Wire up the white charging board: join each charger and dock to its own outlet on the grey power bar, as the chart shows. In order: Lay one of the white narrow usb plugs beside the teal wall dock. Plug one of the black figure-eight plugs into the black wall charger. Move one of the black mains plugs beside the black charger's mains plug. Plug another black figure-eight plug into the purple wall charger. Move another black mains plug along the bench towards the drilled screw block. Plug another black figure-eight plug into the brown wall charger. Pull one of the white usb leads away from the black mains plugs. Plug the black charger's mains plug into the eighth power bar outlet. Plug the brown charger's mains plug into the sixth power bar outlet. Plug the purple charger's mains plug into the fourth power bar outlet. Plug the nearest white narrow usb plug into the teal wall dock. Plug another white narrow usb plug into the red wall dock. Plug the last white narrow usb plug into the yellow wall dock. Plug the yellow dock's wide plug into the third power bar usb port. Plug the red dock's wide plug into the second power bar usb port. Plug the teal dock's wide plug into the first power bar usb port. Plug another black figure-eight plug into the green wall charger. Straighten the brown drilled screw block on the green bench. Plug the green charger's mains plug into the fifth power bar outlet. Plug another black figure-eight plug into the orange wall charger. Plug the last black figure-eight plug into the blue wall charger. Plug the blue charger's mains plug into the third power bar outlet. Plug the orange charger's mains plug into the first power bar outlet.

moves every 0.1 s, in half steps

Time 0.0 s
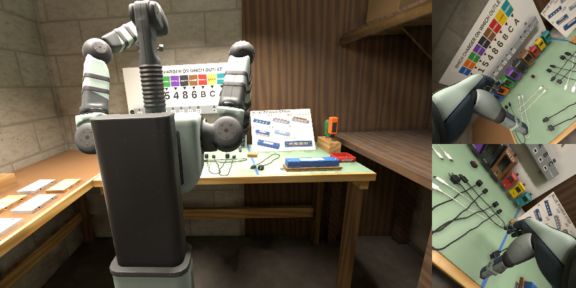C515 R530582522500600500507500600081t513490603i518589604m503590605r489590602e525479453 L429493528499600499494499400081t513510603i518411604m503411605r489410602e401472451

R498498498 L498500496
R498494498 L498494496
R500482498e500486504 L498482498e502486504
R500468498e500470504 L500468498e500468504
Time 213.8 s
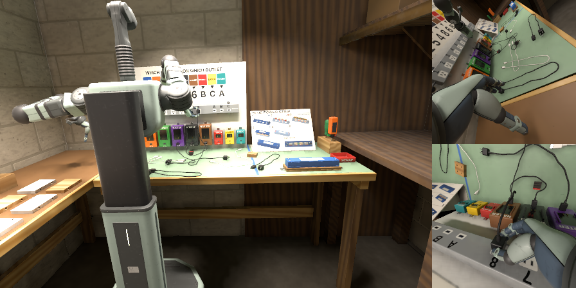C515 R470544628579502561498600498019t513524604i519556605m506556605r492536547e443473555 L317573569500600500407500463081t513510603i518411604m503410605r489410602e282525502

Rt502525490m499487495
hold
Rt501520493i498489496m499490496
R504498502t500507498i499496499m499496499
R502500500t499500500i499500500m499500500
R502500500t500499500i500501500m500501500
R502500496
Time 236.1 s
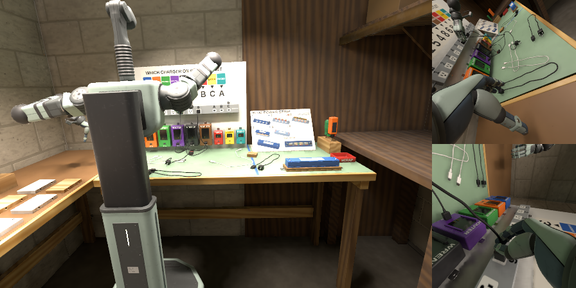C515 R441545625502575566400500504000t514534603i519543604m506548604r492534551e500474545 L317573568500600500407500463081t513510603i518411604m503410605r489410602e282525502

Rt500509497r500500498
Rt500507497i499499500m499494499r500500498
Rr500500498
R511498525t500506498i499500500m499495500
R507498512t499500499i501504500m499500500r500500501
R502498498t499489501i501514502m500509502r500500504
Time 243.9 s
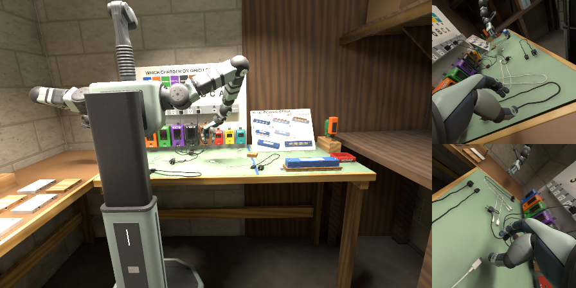C515 R491579560494599492410497543038t513514604i520565605m505565605r492534555e528482507 L336583571511596474402506481028t513479603i519439605m505438604r492466554e286506526

R604460493513508487500e452420498 Lr500500501
R578468492511506489500e462444506
R540482494506504494500
hold
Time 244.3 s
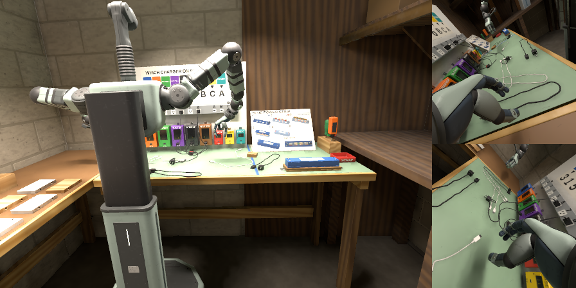C515 R507572559500600500412500547038t513514604i520565605m505565605r492534555e521470506 L336583572511596474402506481038t513486604i520436606m505435605r492466555e286506526

R502500498
R502500498
hold
L500500498
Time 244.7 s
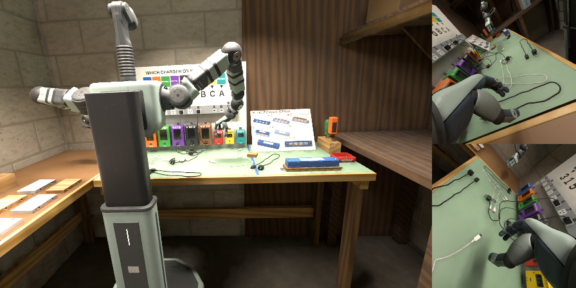C515 R507573559500600500412500547038t513514604i520565605m505565605r492534555e521470506 L336583572511596474402506481038t513486604i520436606m505435605r492466555e286506526

R498500496 L500500498
hold
R498500498
hold
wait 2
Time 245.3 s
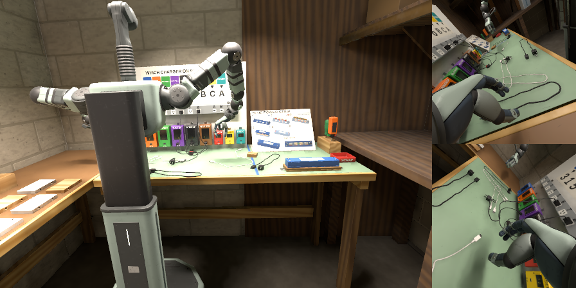C515 R507573559500600500412500547038t513514604i520565605m505565605r492534555e521470507 L336583572511596474402506481038t513486604i520436606m505435605r492466555e286506526

B500494500
B500482500
B500469500
B500458500
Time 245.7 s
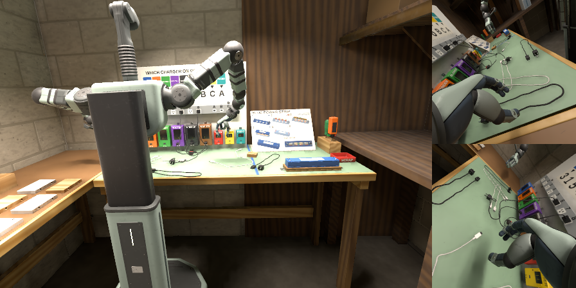C515 R512572559501600500412501547038t513514604i520565605m505565605r492534555e527470506 L341584571512596474402507481038t513486604i520436606m505435605r492466555e293506526

B500449500
B500442501
L500500498 B500439501
B500439500
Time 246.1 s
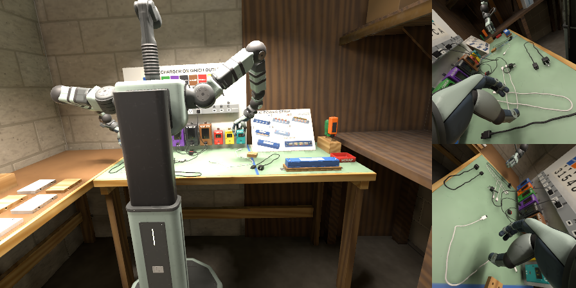C515 R537573558500600500412500547038t513514604i520565605m505565605r492534555e550470505 L366583570511596474402506481038t513486604i520436606m505435605r492466555e316506525

L496500498 B500442500
B500448500
B500456500
B500466500
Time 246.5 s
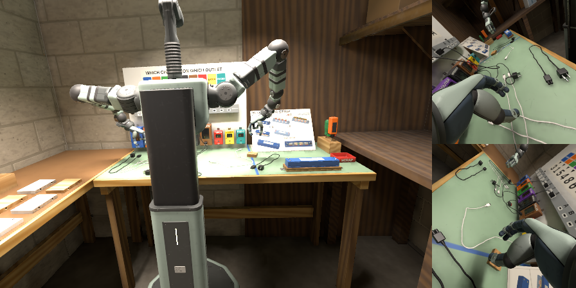C515 R559573557500600500412500547038t513514604i520565605m505565605r492534555e572470504 L388583569511596474402506481038t513486604i520436606m505435605r492466555e338506524

B500479501
B500492500
hold
hold
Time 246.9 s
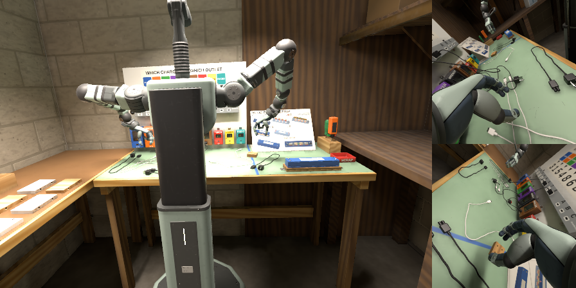C515 R564573556500600500412500547038t513514604i520565605m505565605r492534555e577469504 L393583569511596474402506481038t513486604i520436606m505435605r492466555e343506523

hold
hold
hold
hold
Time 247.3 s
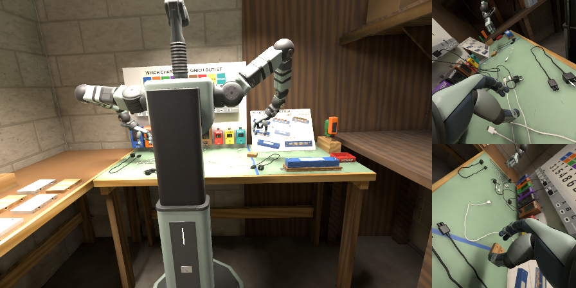C515 R563573556500600500412500547038t513514604i520565605m505565605r492534555e577470504 L392584569511596474402506481038t513486604i520436606m505435605r492466555e343506523

hold
hold
L522528499490508499500
L550558498480516497500
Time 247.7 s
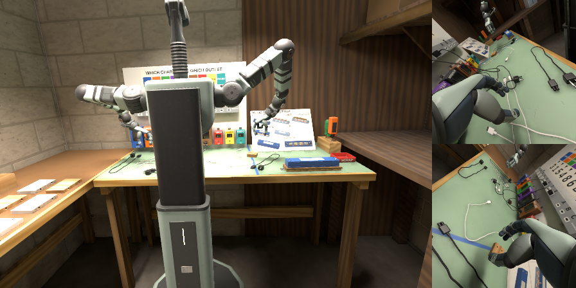C515 R563573556500600500412500547038t513514604i520565605m505565605r492534555e577470504 L393584569511596474402506481038t513486604i520436606m505435605r492466555e344505526

L576572494474518497500
L588568494476518499500
L596556493476518501500
L596542499476518503500
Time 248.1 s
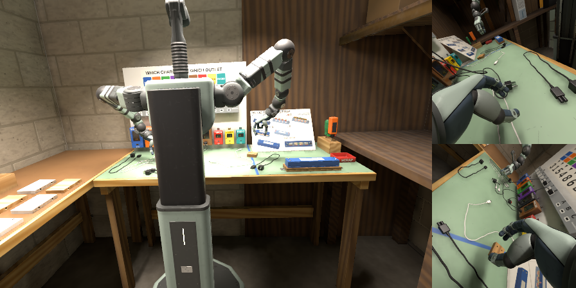C515 R564573557500600499412500547038t513514604i520565605m505565605r492534555e577470504 L409598567507589455400505494038t513486604i520436606m505435605r492466555e358509548

L585512526474520505500
L571490549474520505500
L548504542480516505500
L527532519486510505500
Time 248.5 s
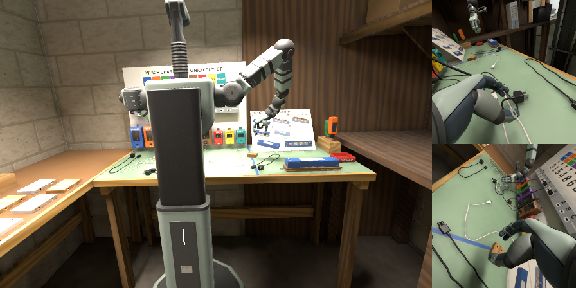C515 R564573557500600500412500547038t513514604i520565605m505565605r492534555e577470504 L426601574496578438400501508038t513486604i520436606m505435605r492466555e379514565

L508530504
L498512498
hold
hold
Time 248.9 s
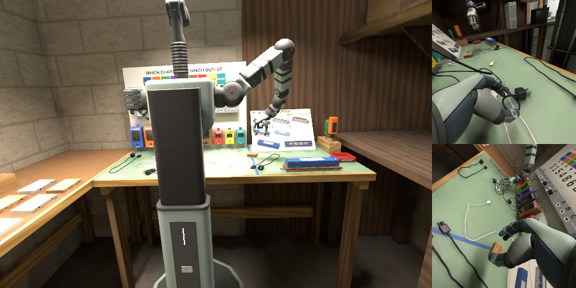C515 R563573556500600500412500547038t513514604i520565605m505565605r492534555e577470504 L427605574494576436401500510038t513486604i520436606m505435605r492466555e383517567

L509500480504508500500
L520500459506514500500
L523500447508516500500e494492498
L522502451508514500500
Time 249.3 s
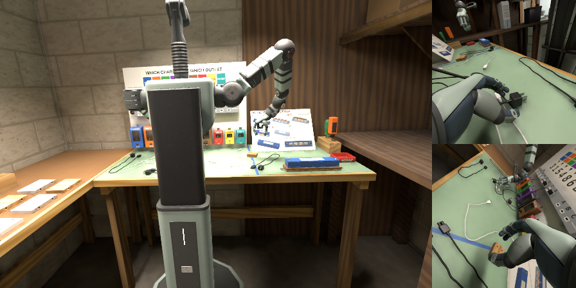C515 R564573557500600500412500547038t513514604i520565605m505565605r492534555e577470504 L430605568489579439402500518038t513486604i520436606m505435605r492466555e383515566

L512520467506510500500
L503536486
L498534496
L498522500
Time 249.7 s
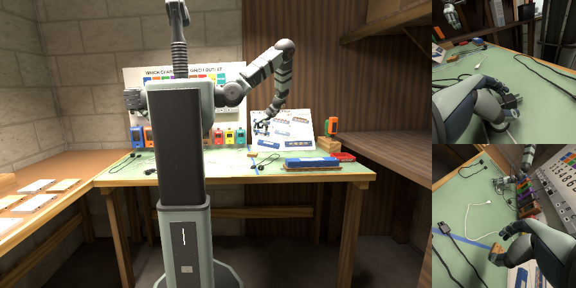C515 R564573556500600500412500547038t513514604i520565605m505565605r492534555e577470504 L432611564486580442402499522038t513486604i520436606m505435605r492466555e384519567

hold
hold
hold
hold
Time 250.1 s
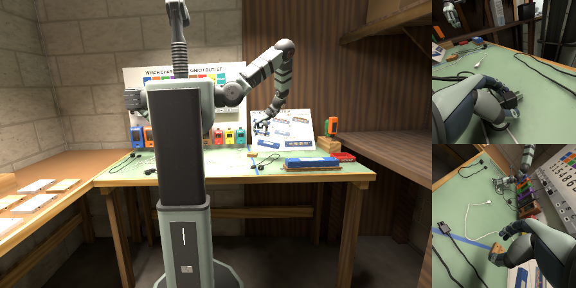C515 R564573556500600500412500547038t513514604i520565605m505565605r492534555e577470504 L432612564486580442402500522038t513486604i520436606m505435605r492466555e385519567

hold
hold
Lt500496500i500504500m500504500
Lt500493500i500508500m500507500
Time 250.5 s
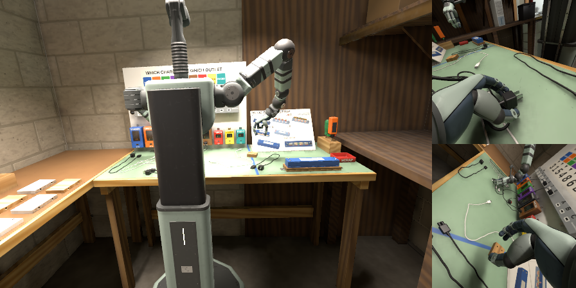C515 R564573556500600500412500547038t513514604i520565605m505565605r492534555e577470504 L432612564487580442402500522037t513486604i520437606m505436605r492466555e385519567

Lt500490500i500506500m500510500
Lt500496500i500506500m500505500
Lt500497500i500505500m500505500
Lt500493499i500506499m500504499
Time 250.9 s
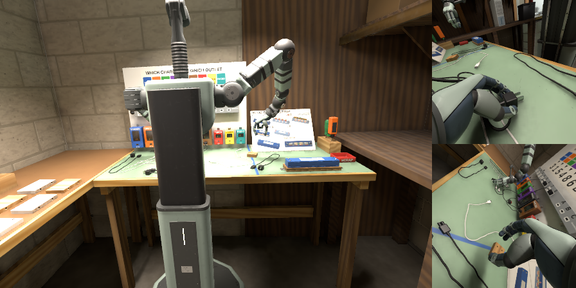C515 R564573556500600500412500547038t513514604i520565605m505565605r492534555e577470504 L432612564487580442402500522023t513480604i520443606m505444605r492466555e385519567

Lt502475492i498513496m499512495r500500498
Lt505461481i497521491m499519490
L498486498500498500500t505462481r500500497
L494460498500494500500t504465483i498519492m499517492
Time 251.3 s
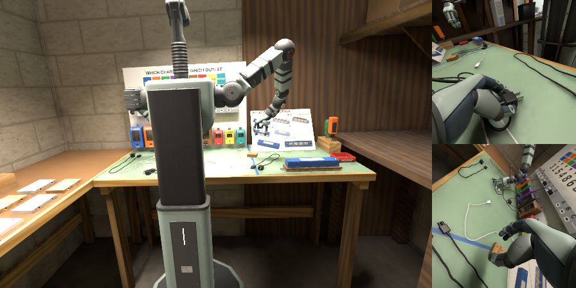C515 R564573556500600500412500547038t513514604i520565605m505565605r492534555e577470504 L432612564487580442402500522019t512477604i519445605m506446605r492466554e384519567

L486436501500486500500t504468485i498518493m498516493r500500498
L476422501498474498500t504471488i498516495m498515494r500500498
L468426502498466498500t503475491i498513496m499512495r500500498
L464438502496460500500t503479493i499511497m499511496r500500498
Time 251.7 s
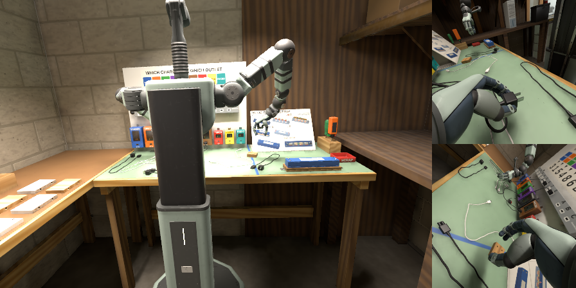C515 R564573556500600500412500547038t513514604i520565605m505565605r492534555e577470504 L429598565495580440400500509019t512477604i520446605m506446605r492466551e371510560

L464450504496458500500t502483495i499510497m499509497r500500498
L466458504498460498500t502486497i499508498m499507498r500499498
L466462504498460498500t502488497i499507498r500499498e434504431
L466466504498460498500t502488497i499506498m499506498
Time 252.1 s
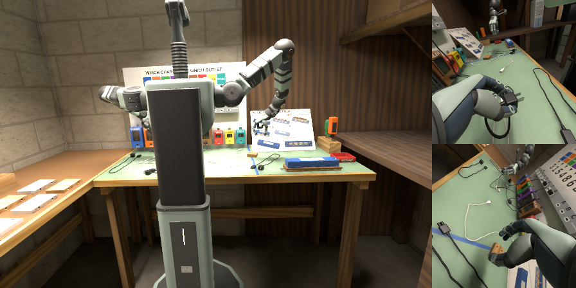C515 R563573556500600500412500547038t513514604i520565605m505565605r492534555e577470504 L422587566515579440403500476020t512479605i520446606m506446605r492465548e356508546

L464472502496460500500t502489497m499505498r500499499
L466472502498460498500t501487497r500499499
L466474502498460498500t502483495i499508498m500507497
L466474504498460498500t502479493i498510497m500509496
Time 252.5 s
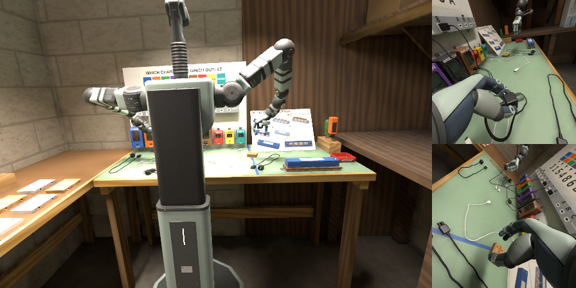C515 R563573556500600500412500547038t513514604i520565605m505565605r492534555e577470504 L415582567532578446414500449020t512479605i520446605m505446605r492464547e346510530

L468474506498460498500t502477493i498511497m500510496
L470474505498460498500t502478493
L472474507498460498500
L472474509498460498500
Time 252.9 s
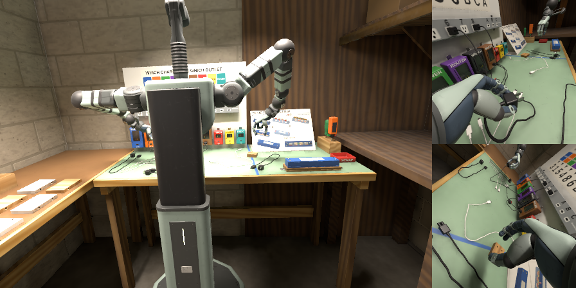C515 R563573556500600500412500547038t513514604i520565605m505565605r492534555e577470504 L410576569548576457432500426020t512478605i519446606m506446605r492464547e340514515

L475474513498460498500t502480494i499510497m499509497
L477474517500458498500
L479472519500458498500t502482495i499509497m499508497
L483470521500460498500
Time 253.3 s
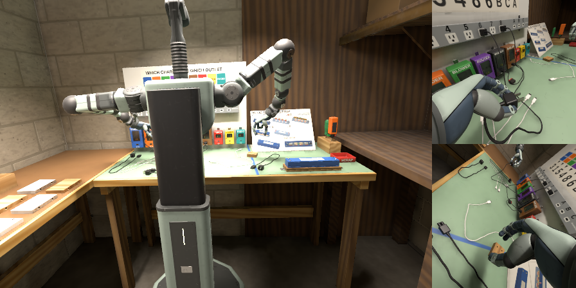C515 R563573556500600500412500547038t513514604i520565605m505565605r492534555e577470504 L405571573560575472457501410020t512478605i520446606m505446605r492464547e338518503

L485470525500460498500t502483495m500508497
L487470529500460498500i499508498
L490468535500460498500
L494468540500460498500
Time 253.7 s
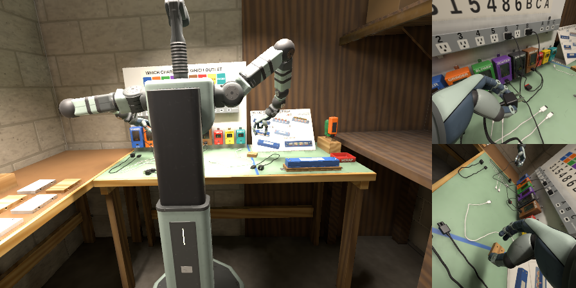C515 R563573556500600500412500547038t513514604i520565605m505565605r492534555e577470504 L402565580566574490485500401020t512478605i520446606m506446605r492464547e339521497

L498466546500460498500
L502464550500458498500t502484495
L507462556500458498500m499507497
L511462562500460498500t502484496
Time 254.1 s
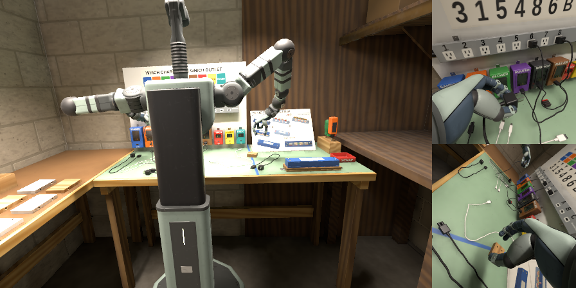C515 R563573556500600500412500547038t513514604i520565605m505565605r492534555e577470504 L403558592567574510515500401020t512479604i520446606m506446605r492464547e338518502

L513464563502460498500
L515464561502460498500t502482495i499509497m500508497
L515468551502460498500
L512470543500458498500
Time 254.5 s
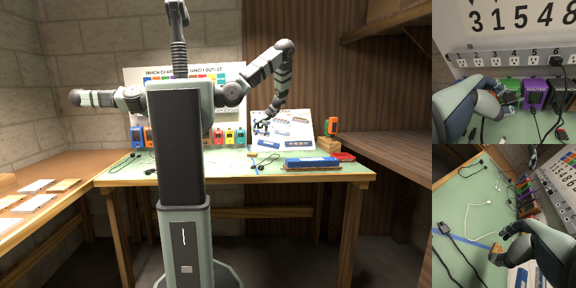C515 R563573556500600500412500547038t513514604i520565605m505565605r492534555e577470504 L405551606562572529542500409020t512479605i520446605m506446605r492464547e340509516

L512474535500458498500
L510476532502458498500t502481495
L509482524502458498500e546448578
L509486516502458498500e556446579
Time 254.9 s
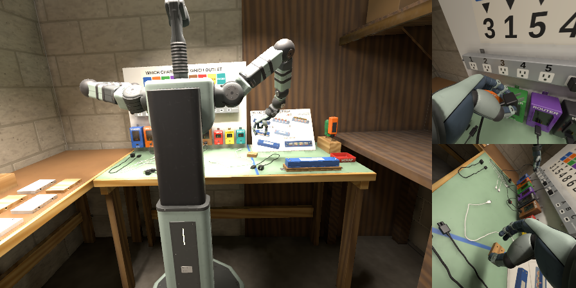C515 R563573556500600500412500547038t513514604i520565605m505565605r492534555e577470504 L407546613552571547567500426020t511479605i520446605m506446605r492464547e348498531

L508490508500458498500e568442581
L508490500502458498500t503482495e584428576
L506492492502458498500t503483495i499508498e602418569
L503496486502458500500t503484495m499507497e615414558
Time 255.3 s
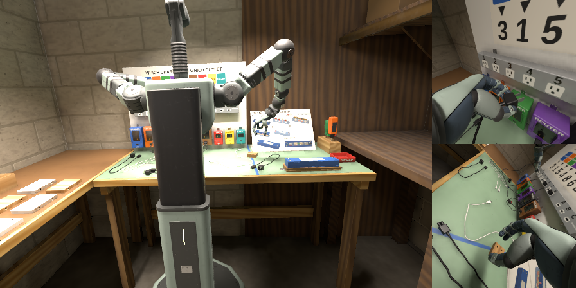C515 R563573556500600500412500547038t513514604i520565605m505565605r492534555e577470504 L408544615538570561585500447020t511479605i520446605m506446605r492464547e364484546

L503498486502458500500t502484496e625420548
L501500488502456500500i498508498e630432536
L502498498502456498500e629446526
L502500510502456498500e621462518
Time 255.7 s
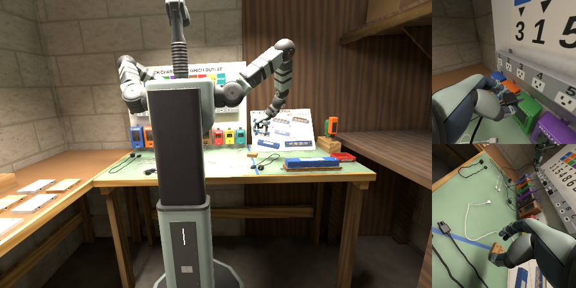C515 R564573556500600500412500547038t513514604i520565605m505565605r492534555e577470504 L408544613521569569596501471020t512479605i520446606m505446605r492464547e389470554

L503500526502464498500e603478513
L502500544500476500500e580490508
L500498542500486500500e554496505
L499498520
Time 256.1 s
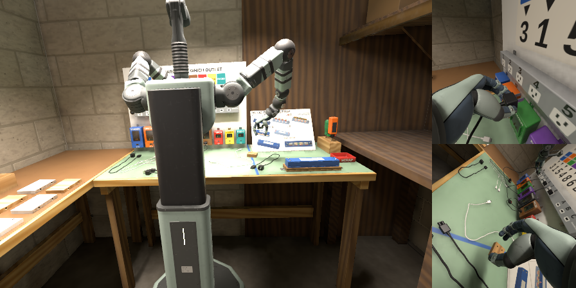C515 R564573556500600500412500547038t513514604i520565605m505565605r492534555e577470504 L409544621504568573600500494020t512479605i519446606m505446605r492464547e407467555

L498498502
hold
hold
hold
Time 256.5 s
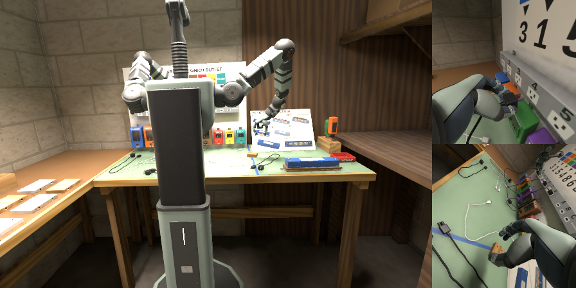C515 R564573556500600500412500547038t513514604i520565605m505565605r492534555e577470504 L409544622504568573600500494020t512479605i519446606m505446605r492464547e407467555

hold
hold
hold
L500498506498498504500
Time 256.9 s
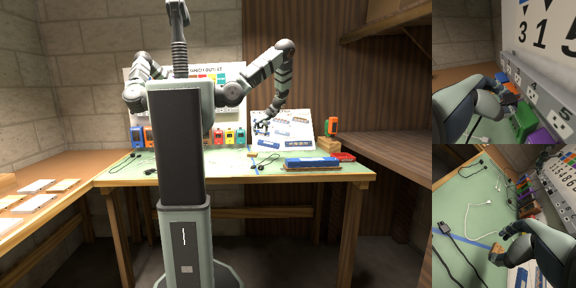C515 R564573556500600500412500547038t513514604i520565605m505565605r492534555e577470504 L409544622504568573600500494020t512479605i519446606m505446605r492464547e407467555

L503496514498496506500e532504504
L505496518496496508500e542504504
L507496518496498508500e540504502
L505496514498498504500e530504503
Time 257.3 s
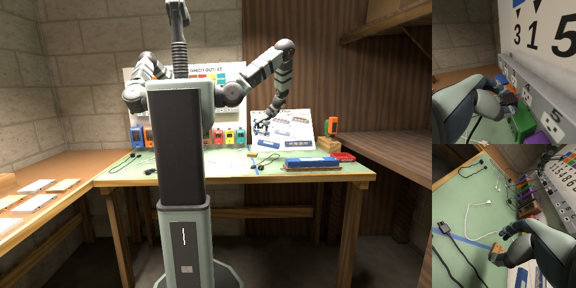C515 R564573556500600500412500547038t513514604i520565605m505565605r492534555e577470504 L410544626498570571600506497020t512479605i519446606m505446605r492464547e414467556

L500498510e520502501
L494500506e516500499
L494502502e514500499
L496502500
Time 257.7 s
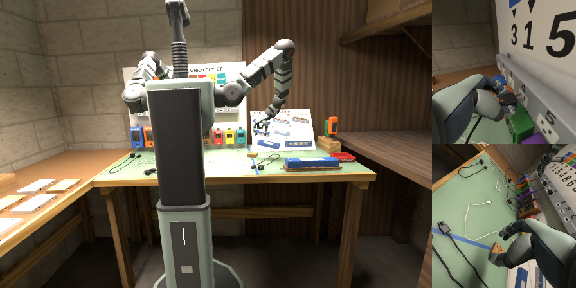C515 R564573556500600500412500547038t513514604i520565605m505565605r492534555e577470504 L410544627498570571600506497020t511479605i519446606m505446605r492464547e418467556

L498502500
L498500504
L500498508
L500498506
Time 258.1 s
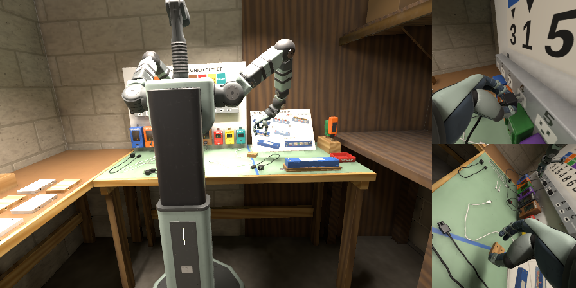C515 R564573556500600500412500547038t513514604i520565605m505565605r492534555e577470504 L410544628498570571600506498020t511479605i519446606m505446605r492464547e418467556

hold
hold
hold
L500500506
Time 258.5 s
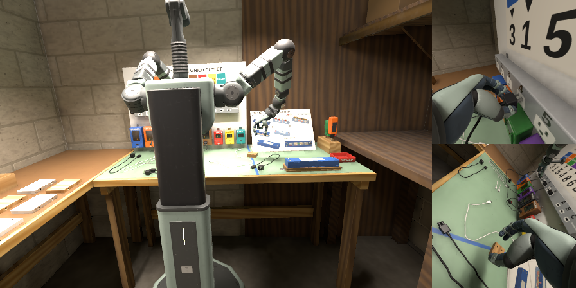C515 R564573556500600500412500547038t513514604i520565605m505565605r492534555e577470504 L410544629497570571600506498020t511479605i519446606m505446605r492464547e418467556

L500500510
L503500514
L503500516
hold
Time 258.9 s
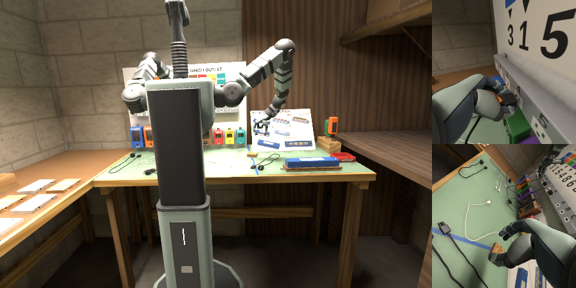C515 R564573556500600500412500547038t513514604i520565605m505565605r492534555e577470504 L410544630497570571600506498020t510478605i519446606m505446605r492464547e419468557

hold
Lt504483495i500509497m500509497
hold
Lt503487497i500507498m500507498
L500500504t501496499i499502499m500502499
L498500502t500501500i499500500m500499500
Li499499500
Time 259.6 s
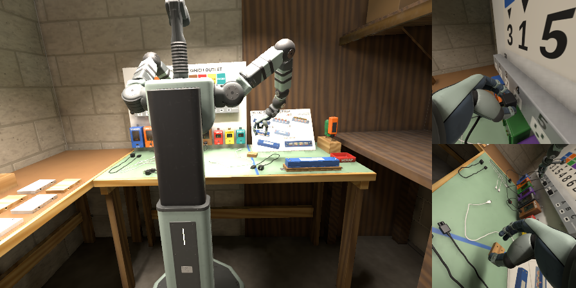C515 R564573556500600500412500547038t513514604i520565605m505565605r492534555e577470504 L410544631497570571600506498023t510480604i519445606m505445605r492464547e419468557

L498500498t500501500i500499500m500499500
L499502484502502498500t500501500i500499500m500499500
L498502470504504494500t500503500i500497500m500497500
L496502464503504490500t500504500i500496500m500496500
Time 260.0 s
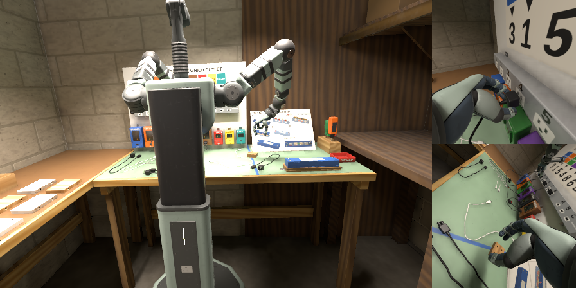C515 R564573557500600500412500547038t513514604i520565605m505565605r492534555e577470504 L411545628501569572600503496027t510481604i519442606m505442605r492464547e417467556

L496504466503504490500t500502500
L497502478t501500500m500499500r500501502
Lt502499500r500501504
Li501500500r500501504
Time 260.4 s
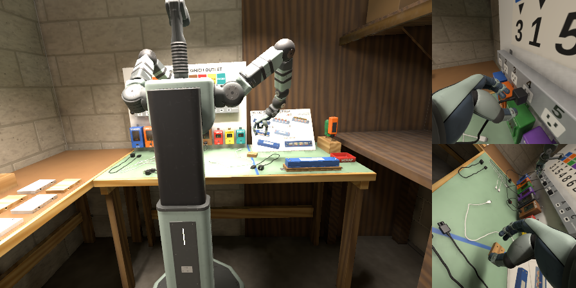C515 R564573556500600500412500547038t513514604i520565605m505565605r492534555e577470504 L411545624504568573600500494030t511482604i519439606m505440605r492465550e414465554

Lt502499500i501501500r500501505
Lt501498500i501503500m500502500r500501505
L496498494t501495500i500507500m500505500
hold
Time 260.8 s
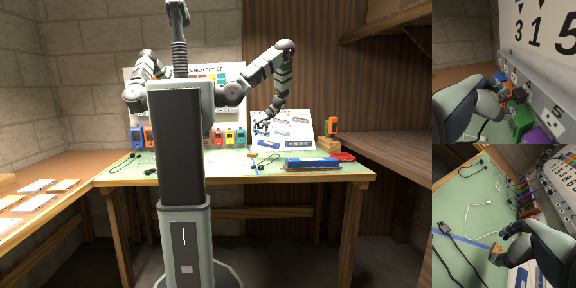C515 R564573556500600500412500547038t513514604i520565605m505565605r492534555e577470504 L411545624504568573600500494023t512479604i520444606m505443605r492466555e414465554

L496498496498498500500t500495500i500507499m500505500r500500501
L498500498t500496500i500507499m500505500
L500500498500500500500t500496500i500506500m500505500
L498500500t500496500i500502500m500505500
